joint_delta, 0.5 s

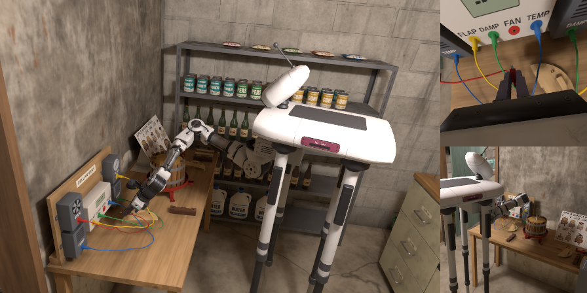R joints 11 107 -113 110 53 -59 -83, 740 337 114, 60 22 -77, 33 -94 -1, 11. Torso joints 633. Base. Camera -39 1241 993, 33 -85 -41, -92 -39 9

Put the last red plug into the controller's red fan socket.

R466470500332619533351489 B500500500
